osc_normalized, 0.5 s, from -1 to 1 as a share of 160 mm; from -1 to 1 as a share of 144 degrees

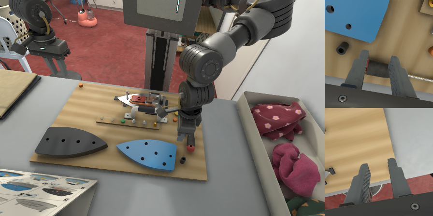R 510 -300 964, 0 0 -100, 5 -100 0, 28. L 613 185 878, -1 0 -100, -100 -10 1, 32. Camera 937 119 1367, -66 -3 -75, -17 98 11

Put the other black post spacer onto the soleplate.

[0.000, 0.000, 0.000, 0.000, 0.000, 0.000, 0.49, 0.314, 0.157, -0.177, 0.000, 0.000, 0.000, 0.42]
